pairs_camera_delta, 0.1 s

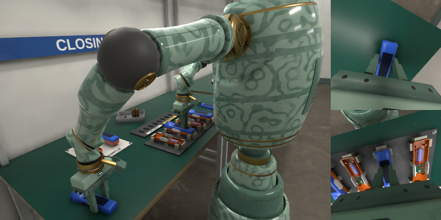R 88 69 921, 5 93 36, -58 32 -75, 16. L -190 266 575, 5 94 35, -43 34 -84, 36. Base. Camera 452, -5 -94 -35

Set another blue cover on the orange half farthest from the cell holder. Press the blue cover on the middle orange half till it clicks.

R: position x=+1 y=+15 z=+6 rotation rx=+0.1 ry=+0.3 rz=-0.2 | L: position x=-1 y=+0 z=+1 grip=-9 | base forward=+0 left=+0 turn_left=+0.0
